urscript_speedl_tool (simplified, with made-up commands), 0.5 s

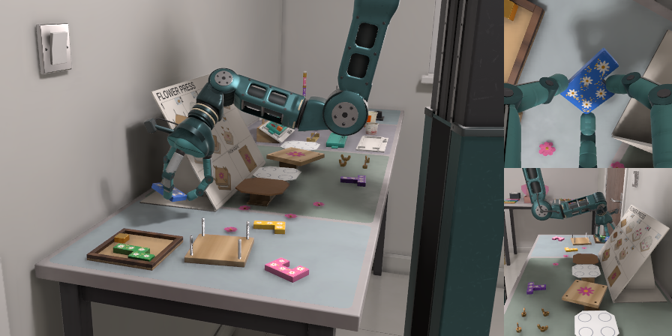R -158 378 1132, -32 95 0, 35 12 93, 47, tips 0 -32 152, 26 15 152, -28 16 152. Base. Camera 449, 0 28 96, 100 -1 0

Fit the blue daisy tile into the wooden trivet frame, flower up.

speedl(in_tool([0.008, -0.048, -0.018, 0.04, 0.12, -1.08]), a=5)
rq_move(199)
set_thumb([0.000, 0.000, 0.000])
set_index([0.000, 0.000, 0.000])
set_middle([0.000, 0.000, 0.000])
set_base([0.000, 0.000, 0.000])
